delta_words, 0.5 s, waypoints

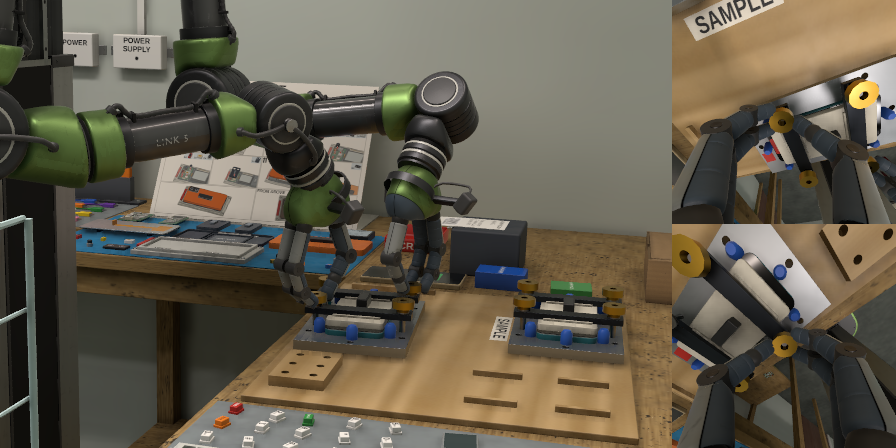R -16 349 1307, 1 100 0, -76 1 -65, 16, tips 0 -18 144, 12 16 146, -12 14 146. L 106 349 1367, 0 100 0, -60 0 -80, 16, tips 0 17 144, 12 -17 146, -12 -16 146. Base. Camera 411, 1 20 98, 100 -3 0

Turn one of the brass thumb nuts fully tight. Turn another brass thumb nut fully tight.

R up 1 ccw 1 close 15t500506498i500494498m500495498 L up 1 near 1 tipaway 0 close 14t500493498i500507498m500505498 B500500500
